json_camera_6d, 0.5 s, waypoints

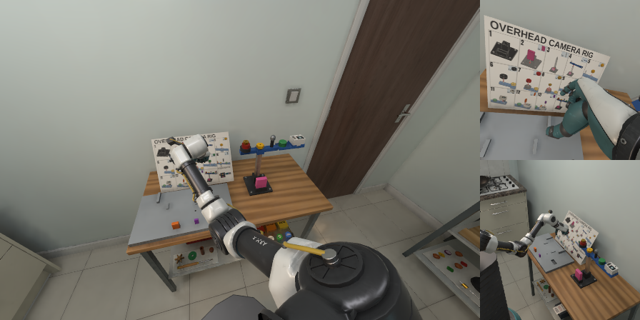R -219 26 783, -29 74 61, 10 -61 79, 52, tips 15 0 125, 15 93 126, 6 43 75, -10 40 66, -21 39 59. Base. Head -41 36. Camera 710, 2 -79 -61
{"arm": {"position": [-0.219, 0.026, 0.783], "rotation": [-0.952, -0.289, -0.103, 0.100, -0.608, 0.788], "gripper": 0.052, "thumb": [0.015, 0.000, 0.125], "index": [0.015, 0.093, 0.126], "middle": [0.006, 0.043, 0.075], "ring": [-0.010, 0.040, 0.066], "little": [-0.021, 0.039, 0.059]}, "base": [0.000, 0.000, 0.000], "head": [-0.717, 0.629]}

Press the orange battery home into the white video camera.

{"arm": {"position": [-0.219, 0.026, 0.784], "rotation": [-0.951, -0.291, -0.099, 0.104, -0.607, 0.788], "gripper": 0.053, "thumb": [0.015, 0.000, 0.125], "index": [0.014, 0.093, 0.126], "middle": [0.006, 0.044, 0.075], "ring": [-0.010, 0.040, 0.066], "little": [-0.021, 0.039, 0.059]}, "base": [-0.075, -0.071, 0.113], "head": [-0.715, 0.629]}
